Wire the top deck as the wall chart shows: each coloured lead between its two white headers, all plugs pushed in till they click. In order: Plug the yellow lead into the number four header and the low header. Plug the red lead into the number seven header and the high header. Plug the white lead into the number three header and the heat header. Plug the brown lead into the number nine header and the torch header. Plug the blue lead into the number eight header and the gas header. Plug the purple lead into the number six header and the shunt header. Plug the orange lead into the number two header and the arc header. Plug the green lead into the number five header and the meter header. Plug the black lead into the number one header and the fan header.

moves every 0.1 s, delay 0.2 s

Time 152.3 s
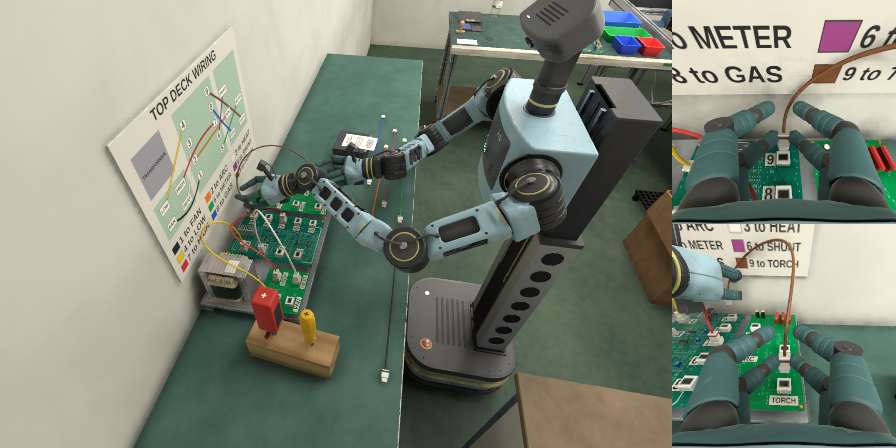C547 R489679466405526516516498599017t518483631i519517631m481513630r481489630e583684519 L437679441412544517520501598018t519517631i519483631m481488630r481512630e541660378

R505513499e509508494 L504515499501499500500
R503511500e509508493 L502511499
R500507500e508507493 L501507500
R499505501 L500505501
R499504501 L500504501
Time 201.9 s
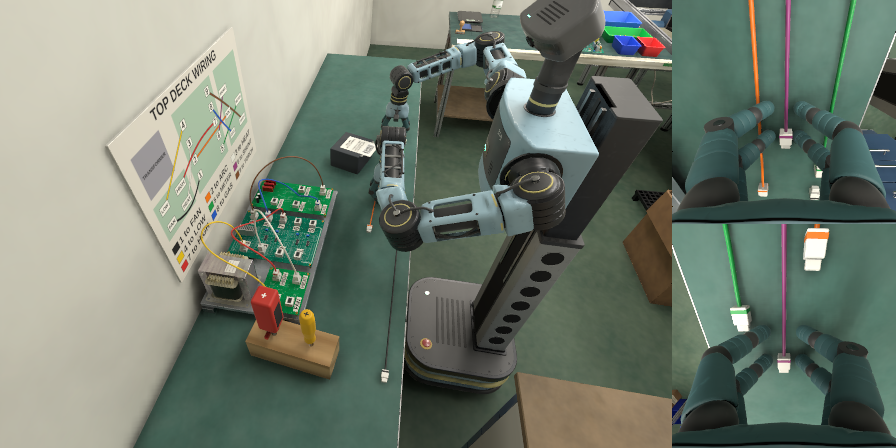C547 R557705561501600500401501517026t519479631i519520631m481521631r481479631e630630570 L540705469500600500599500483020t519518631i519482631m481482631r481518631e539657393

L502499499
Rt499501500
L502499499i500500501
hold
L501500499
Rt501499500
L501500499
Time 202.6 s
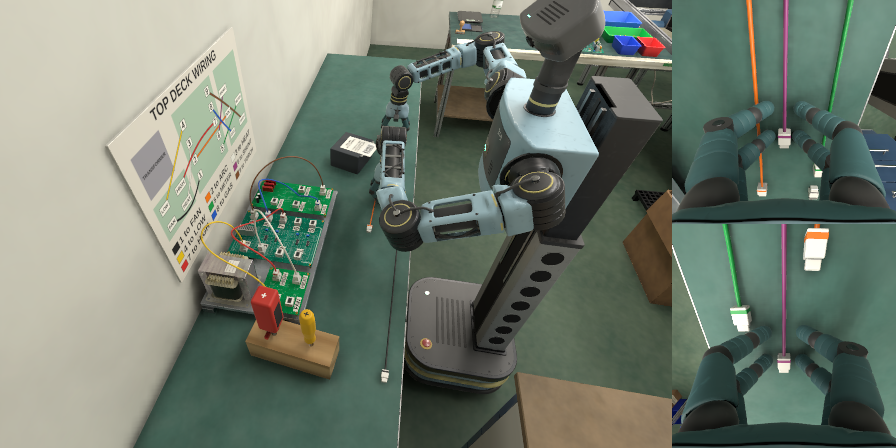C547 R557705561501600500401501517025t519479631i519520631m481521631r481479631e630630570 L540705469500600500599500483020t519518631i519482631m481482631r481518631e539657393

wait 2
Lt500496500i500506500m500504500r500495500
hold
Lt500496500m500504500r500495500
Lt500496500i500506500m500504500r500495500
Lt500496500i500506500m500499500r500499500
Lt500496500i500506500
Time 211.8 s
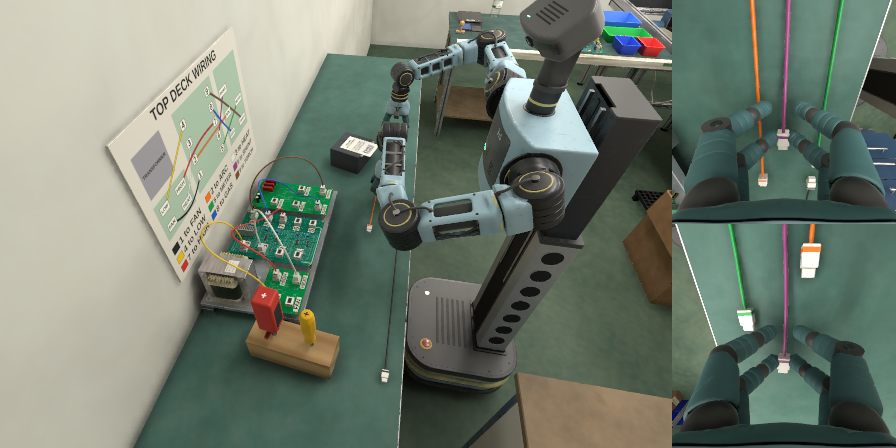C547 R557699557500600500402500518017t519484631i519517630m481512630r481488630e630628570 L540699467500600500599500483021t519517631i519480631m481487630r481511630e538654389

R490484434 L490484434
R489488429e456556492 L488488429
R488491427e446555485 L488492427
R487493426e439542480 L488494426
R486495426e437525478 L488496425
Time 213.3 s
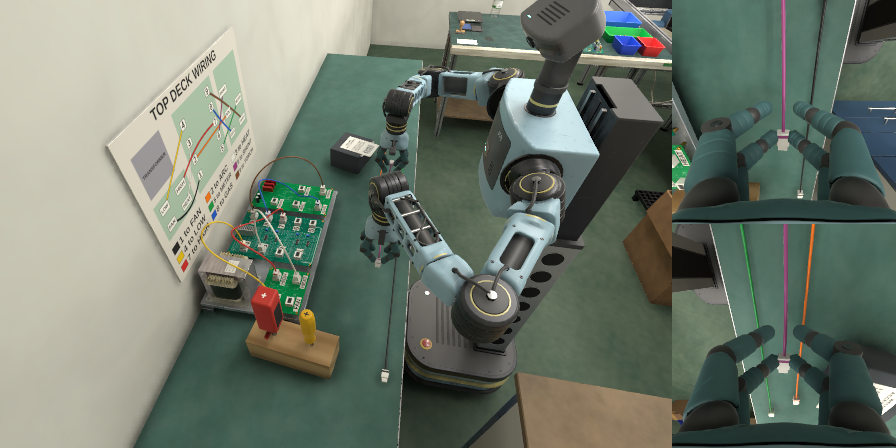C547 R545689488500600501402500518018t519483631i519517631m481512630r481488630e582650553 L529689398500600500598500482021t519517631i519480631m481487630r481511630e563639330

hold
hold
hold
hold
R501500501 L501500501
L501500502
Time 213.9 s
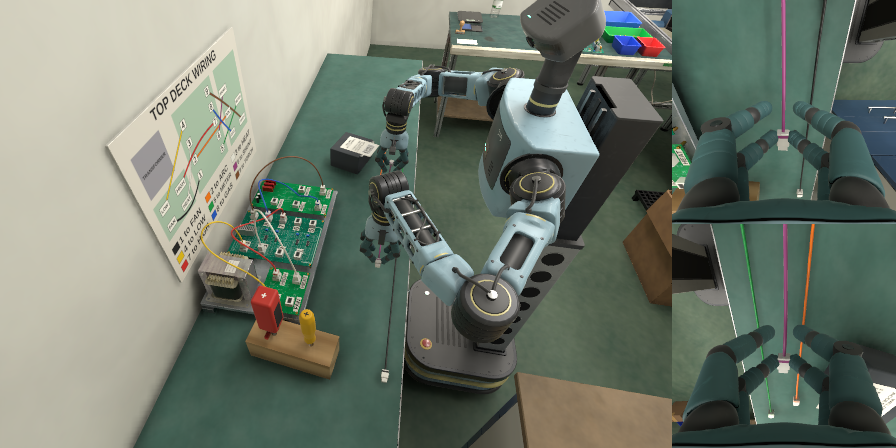C547 R545688489500600500402500518018t519483631i519517631m481512630r481488630e582650553 L529689398500600500598500482021t519517631i519480631m481487630r481511630e563640330

R501500501
R501500501
hold
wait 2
R498497499499503502500 L498497499503497502500
R494494498496506505500 L494494498506493504500
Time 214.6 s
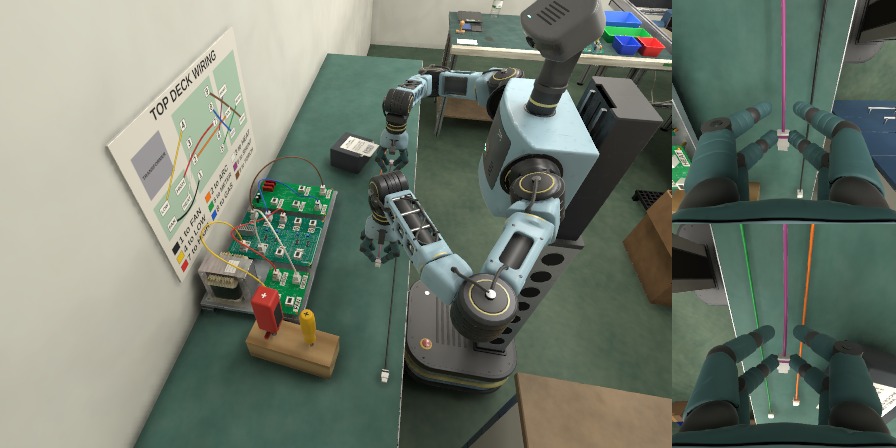C547 R545689489500600500402500518018t519483631i519517631m481512630r481488630e582650554 L529689399500600500598500482021t519517631i519480631m481487630r481511630e563640330

R489489496493512510500 L489490497511487508500
R485486495490516513500 L486486496516482511500
R481483494488520516500 L482483495520478513500
R479482493487522518500 L480483495522476515500
R475483491487523518500 L476484496523474516500
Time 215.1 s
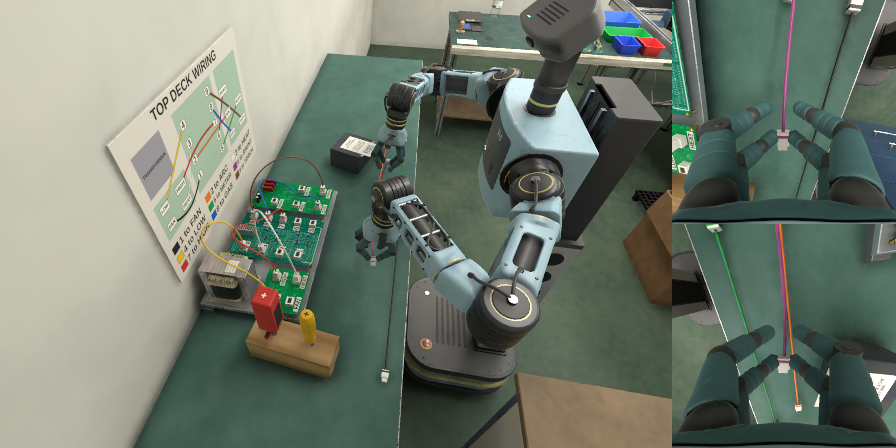C547 R539684487485598490408489537018t519483631i519517631m481512630r481488630e585649556 L523684398486598517599514504021t519517631i519480631m481487630r481511630e572636324

R472484490486523519500 L473485497523474516500
R468487489486522519500 L470488499523475516500
R465489488486522519500 L468491501522476516500
R464491487487522518500 L468493502522475516500
R465493486487523518500 L468494502522475516500
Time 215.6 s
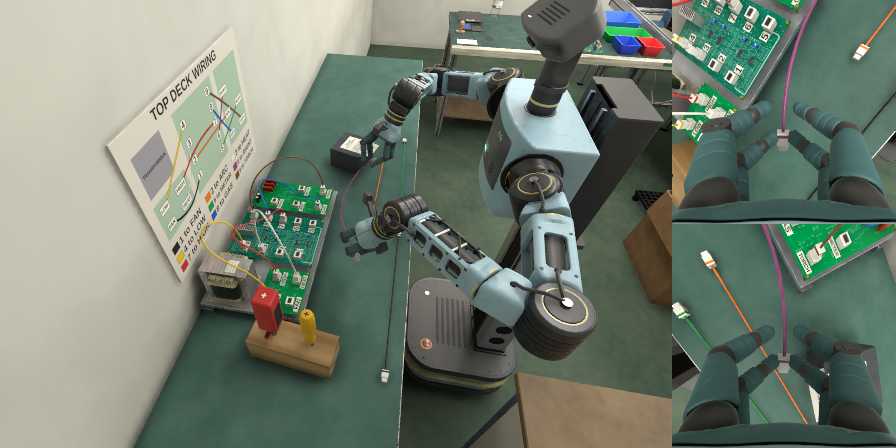C547 R525677482453587482431478569018t519483631i519517631m481512630r481488630e586652556 L510678397454581536584527548021t519517631i519480631m481487630r481511630e585630319

R467494483486523519500 L471495502523475516500
R469495481486523520500e487518480 L474497503523475516500
R471496478486523520500e484520475 L478498504523474516500
R474498476487523519500e483522469 L482500506523475516500
R481499476489519516500e484520468 L487499508519480514500
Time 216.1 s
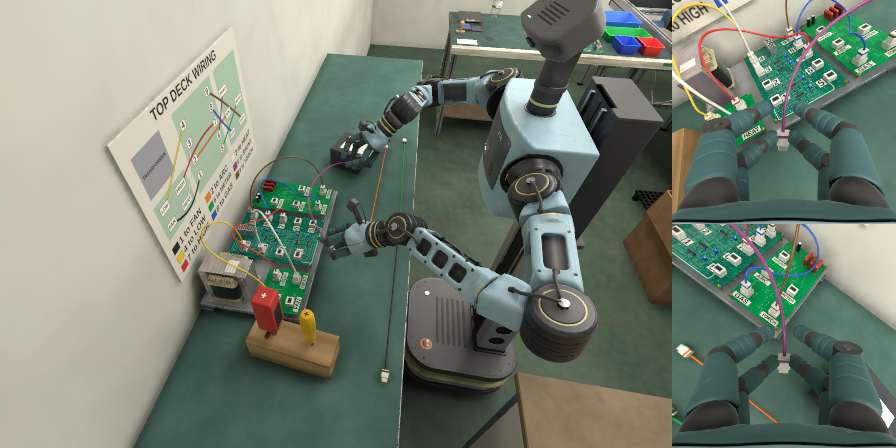C547 R508674474426566487467481592018t519483631i519517631m481512630r481488630e580659548 L495676398423554534551520583021t519517631i519480631m481487630r481511630e584632319

R487499477492514512500 L492499509514485511500
R490499479494510509500 L496498511510489508500e487527508
R491499477495508508500 L497499512509490507500e491537509
R490500467495508507500 L499500515508490506500e492545513
R487500457496507507500e484514450 L501500519508491506500e491548518
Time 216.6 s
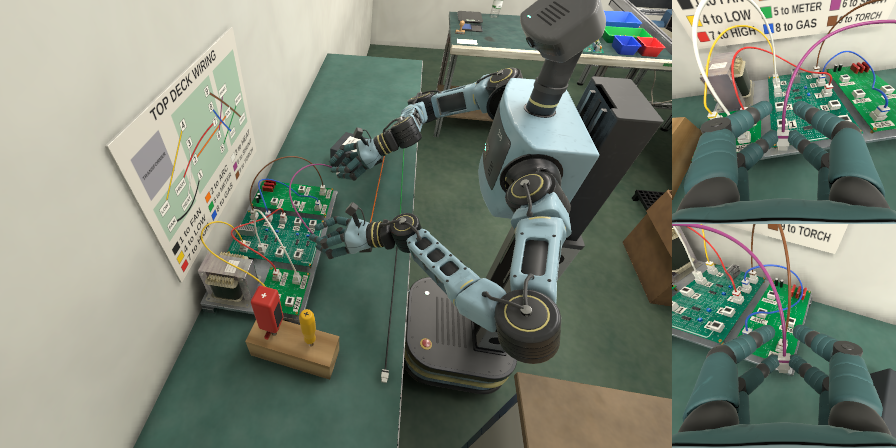C547 R501674464414551498491490599018t519483631i519517631m481512630r481488630e574666535 L491675401409534524528506596021t519517631i519480631m481487630r481511630e577642323

R478500455496507506500e485513444 L503499522506492505500e492547521
R468500462497507504500 L503499521505494504500e494542521
R457500479498506503500 L503499515e498530516
R450500494499505502500 L502499509e500518510
R447500506499504501500
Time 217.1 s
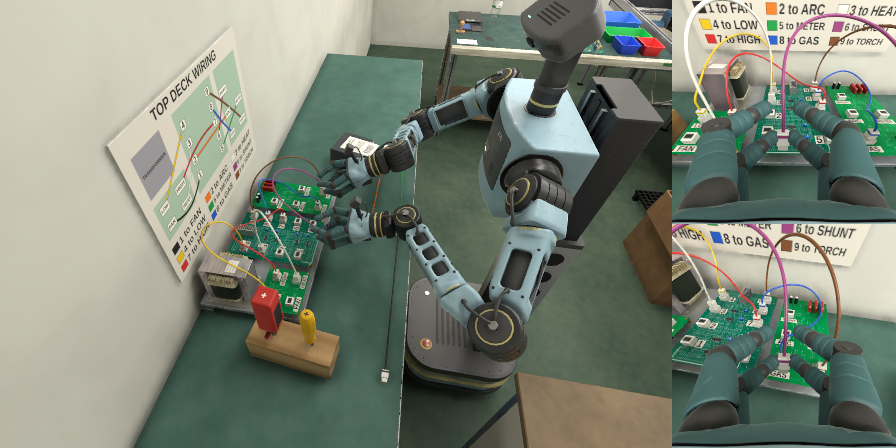C547 R489674448411545505503495600018t519483631i519517631m481512630r481488630e567668513 L491675409405526516517499599021t519517631i519480631m481487630r481511630e575661331

R447501511499504501500
R450503513500503501500
R453506514500503500500e490483483
R455508514500502500500
R458509514500502500500
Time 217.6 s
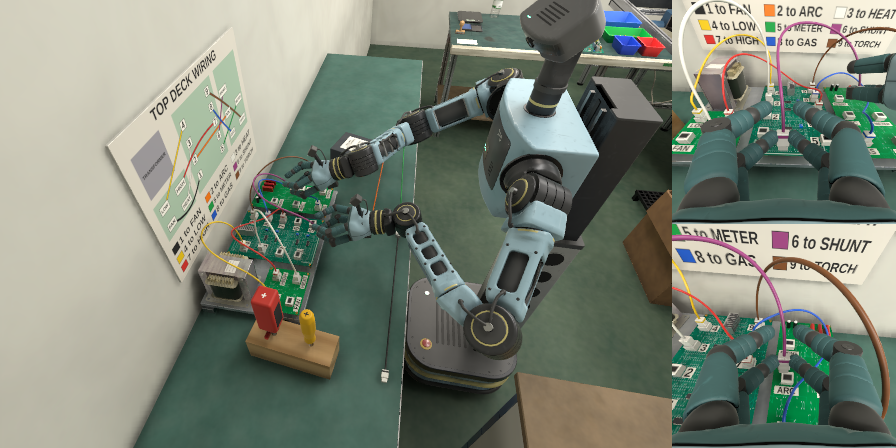C547 R465675451411544511510495599018t519483631i519517631m481512630r481488630e562662503 L491675410405526516517499599021t519517631i519480631m481487630r481511630e575663332

R466508513500502501500
R476505510
R487502507
hold
hold
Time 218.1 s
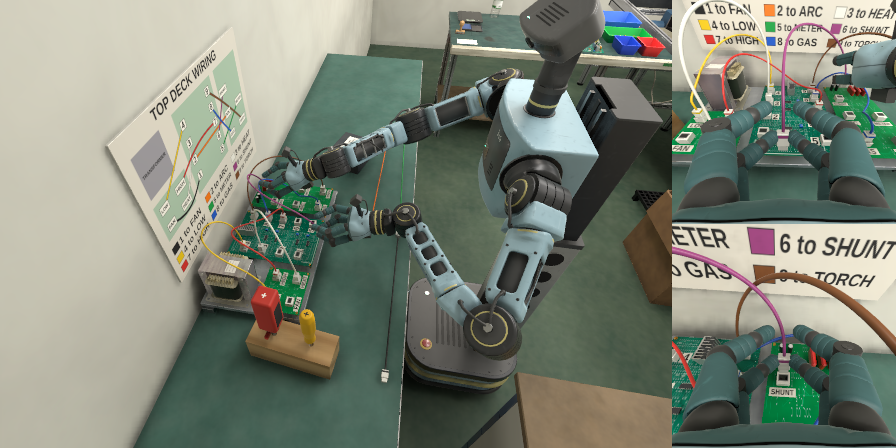C547 R450679455411544514513495599018t519483631i519517631m481512630r481488630e560656495 L491675410405526516517499599021t519517631i519480631m481487630r481511630e575663331

hold
hold
R503505500
R505511499499501500500
R506515499
R506515499
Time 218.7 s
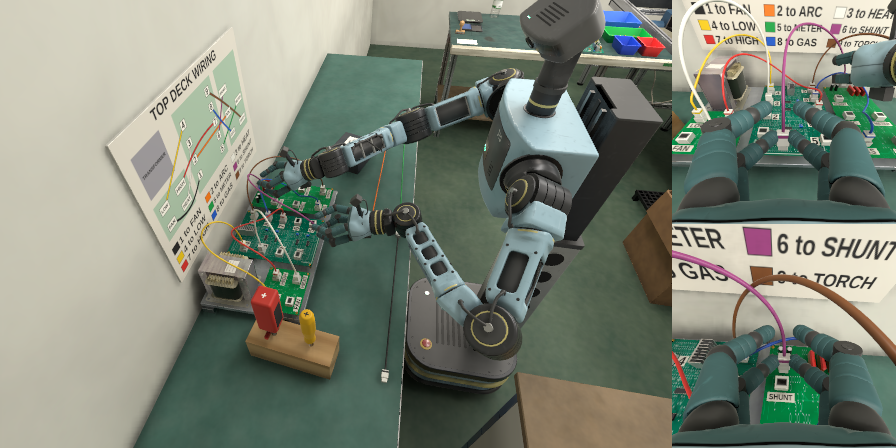C547 R450680456411544514513495599018t519483631i519517631m481512630r481488630e560657495 L491675410405526516517499599021t519517631i519480631m481487630r481511630e575663331

R504511501
R502508501
R500505502
R500504501
R500503501
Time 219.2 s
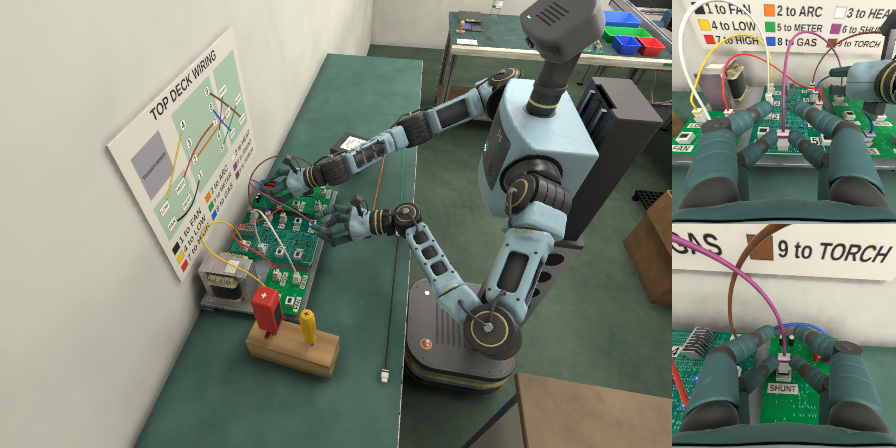C547 R451685455411544514514496599018t519483631i519517631m481512630r481488630e561659494 L491675410405526516517499599021t519517631i519480631m481487630r481511630e575663331

R501502501
R503501501
R505501500500501499500
R506501500
R507501500
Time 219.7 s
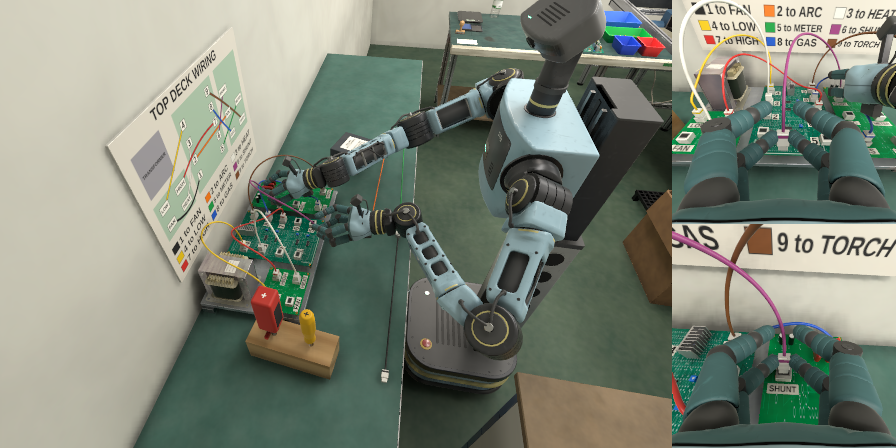C547 R451686455411544514514496599018t519483631i519517631m481512630r481488630e561659494 L491675410405526516517499599021t519517631i519480631m481487630r481511630e575663332

R507501500
R507502500
hold
R505503500
hold
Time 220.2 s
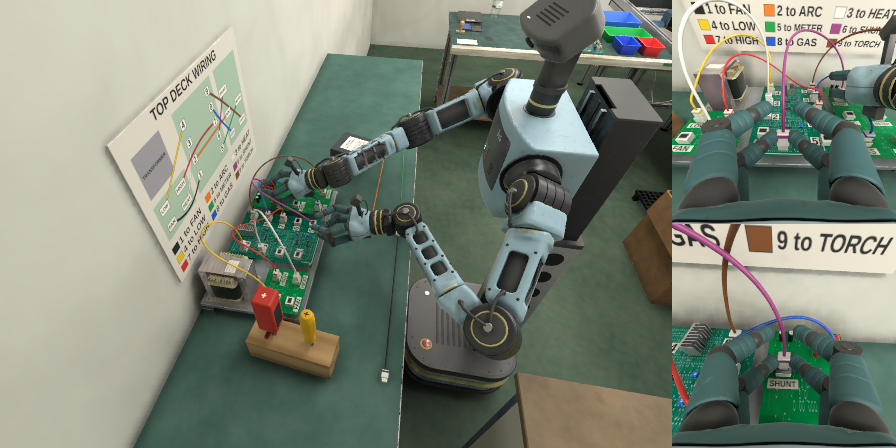C547 R453686455411544515515496599018t519483631i519517631m481512630r481488630e561660495 L491675410405526517517499599021t519517631i519480631m481487630r481511630e575663331

hold
hold
hold
hold
hold
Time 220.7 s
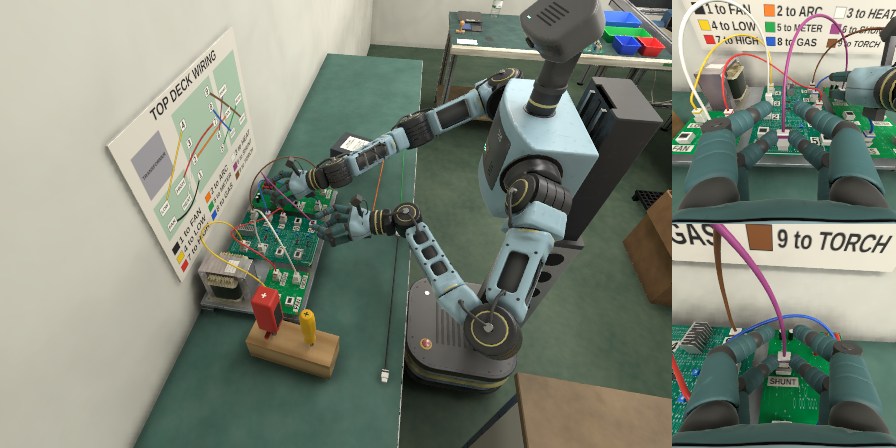C547 R453686455411544515515496599018t519483631i519517631m481512630r481488630e561660495 L491675410405526516517499599021t519517631i519480631m481487630r481511630e575663331

hold
R503505501
R502507501
R502508501e500498499
R502509501
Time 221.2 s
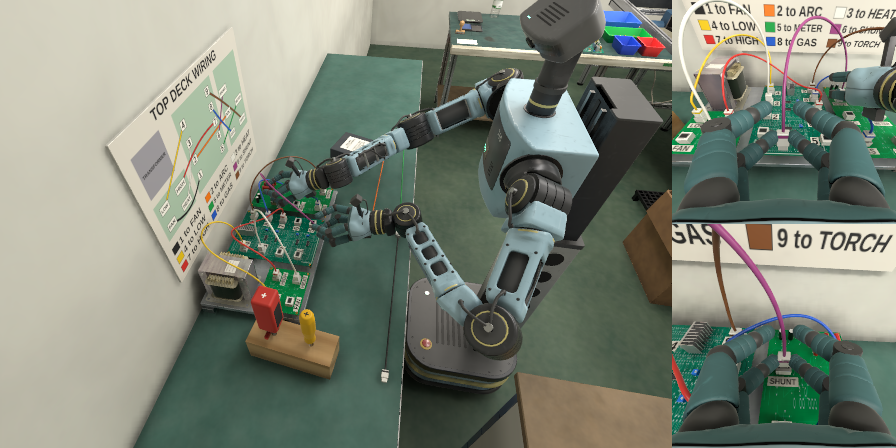C547 R453687455411544515515496599018t519483631i519517631m481512630r481488630e562661495 L491675410405526517517499599021t519517631i519480631m481487630r481511630e575663331

R501509501
R501508501
R500508501499500499500
R500507501
R500503501
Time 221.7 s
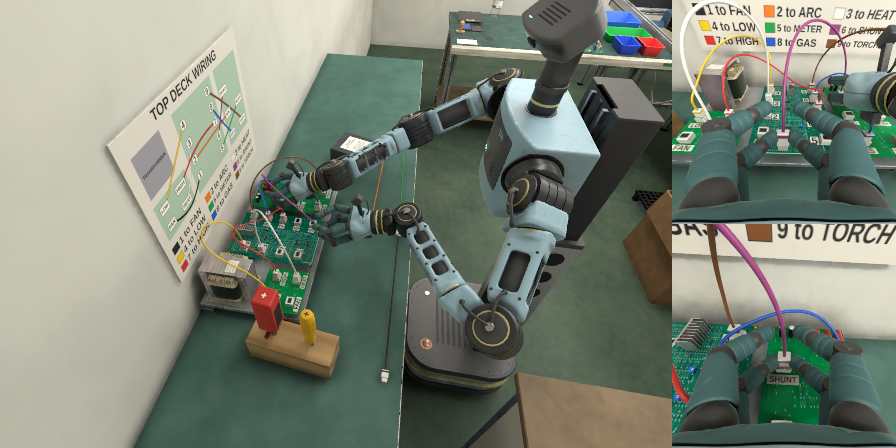C547 R453688455411543515515496599018t519483631i519517631m481512630r481488630e561660495 L491675410405526516517499599021t519517631i519480631m481487630r481511630e575663332

R501500501
R501499501
hold
hold
R502500500
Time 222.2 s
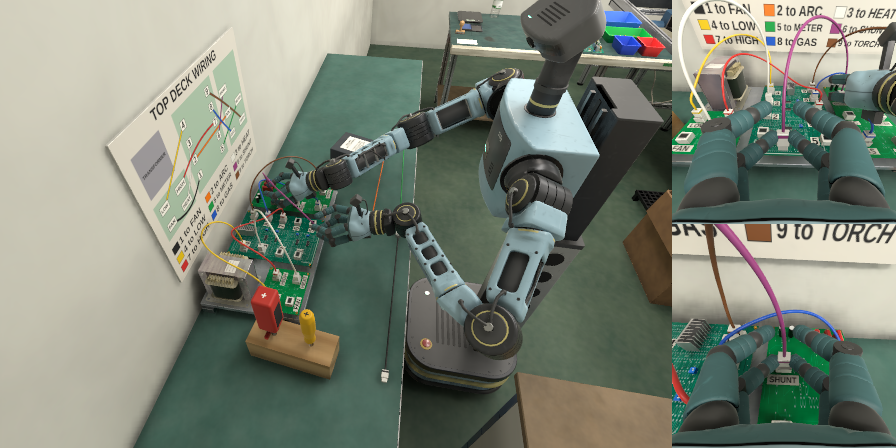C547 R453688455412544515515496599018t519483631i519517631m481512630r481488630e561660495 L491675410405526517517499599021t519517631i519480631m481487630r481511630e575663332

hold
Rm500468479r500532479
Rm500488495r500512495
Rt500499500i500501500m500501500r500499500
Rt500496500i500504500m500503500r500497500
Rt500497500m500503500r500497500
Ri500504500
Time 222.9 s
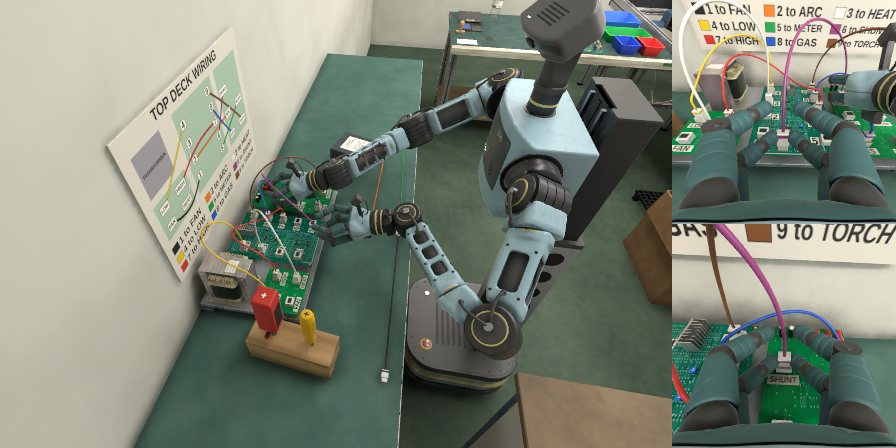C547 R453688455412544515515496599020t519482631i519518631m481515630r481486630e561660495 L491675410405526517517499599021t519517631i519480631m481487630r481511630e575663331

Ri500502500
Rr500499500
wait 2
R502498501t500499500m500503500r500497500
R505492500r500496500
R510484499m500504501r500496501
R523478497
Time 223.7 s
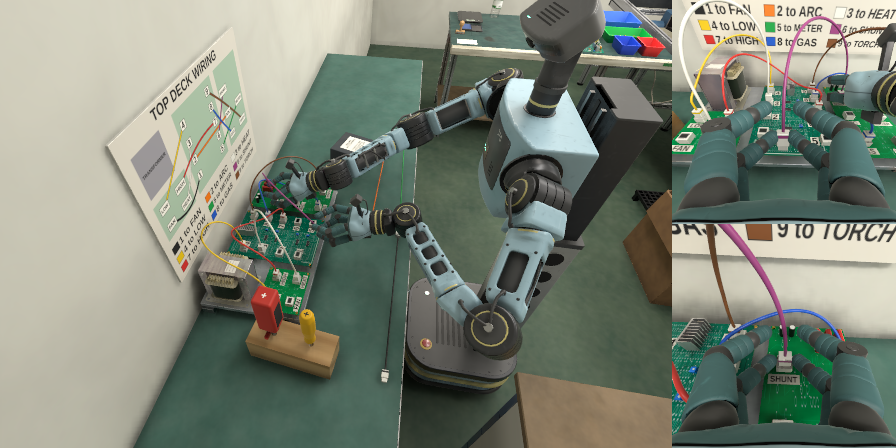C547 R453688455412544515515496599026t519480631i519522632m481517630r481483630e561660496 L491675410405526517517499599021t519517631i519480631m481487630r481511630e575663331

R537477495e504510522
R551481492e510519521
R558486491e515525516
R561489491e517525512 L501499502
R562490493501500499500e515521512 L502500505e501510506
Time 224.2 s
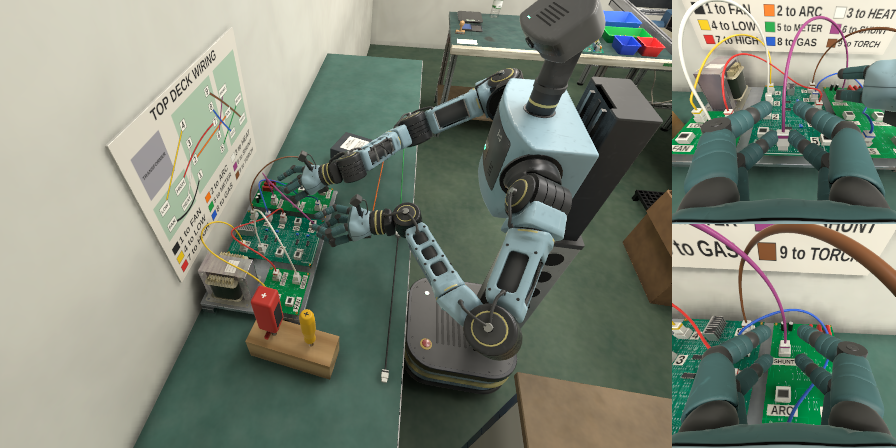C547 R467679452411544514514496599026t519479631i519522632m481520631r481479631e565667504 L491675410405526517517499599021t519517631i519480631m481487630r481511630e575663331

R561491502502498498500e514516518 L503500514e500522515
R558492514503496497500e515513527 L506500525e499535526
R549494529504494495500e516509538 L507500539e498548543
R539495538505492493500e517504544 L505500549e496550555
R528497535506490491500 L488501546e487536554
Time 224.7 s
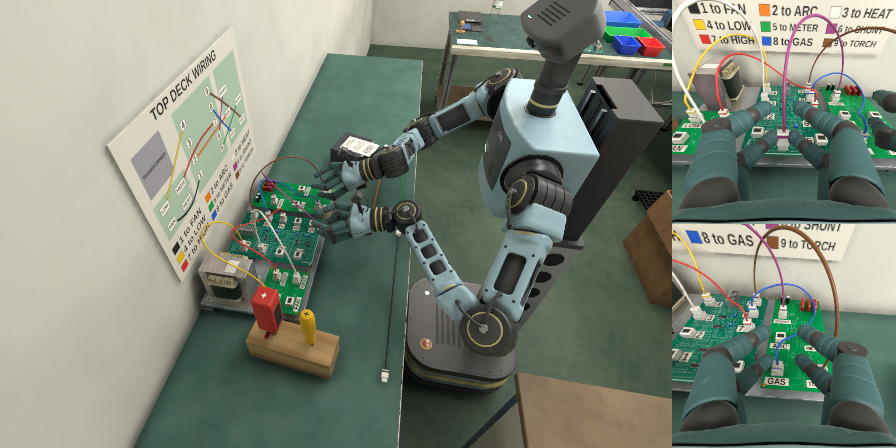C547 R494675453412546511510494599026t519479631i519522632m481520631r481479631e572674516 L492675416405526517517499599021t519517631i519480631m481487630r481511630e574674340

R519498525506489490500 L469502537e479518546
R511499512505492492500 L455505524e475505534
R505499504503495495500 L452507515501500500500e477498526
L461506508e482496517
L472504504
